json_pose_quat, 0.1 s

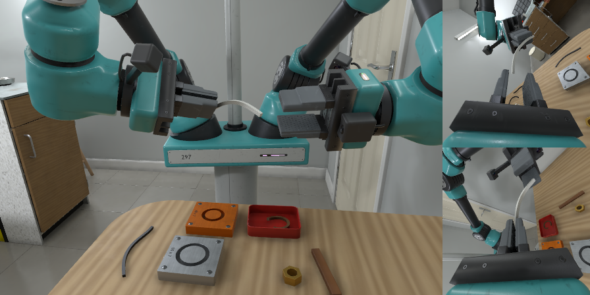R 643 -42 1067, -26 93 -25, 71 1 -71, 4. L 688 71 1062, 3 -100 -2, -34 1 -94, 29. Camera 1085 0 1165, -94 -5 -35, -4 100 -4
{"right": {"position": [0.643, -0.042, 1.067], "rotation": [0.595, -0.689, -0.388, -0.146], "gripper": 0.004}, "left": {"position": [0.688, 0.071, 1.062], "rotation": [0.110, 0.134, -0.701, 0.692], "gripper": 0.029}}

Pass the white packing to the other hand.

{"right": {"position": [0.643, -0.042, 1.068], "gripper": 0.000}, "left": {"position": [0.687, 0.058, 1.065], "rotation": [0.127, 0.146, -0.686, 0.701], "gripper": 0.022}}
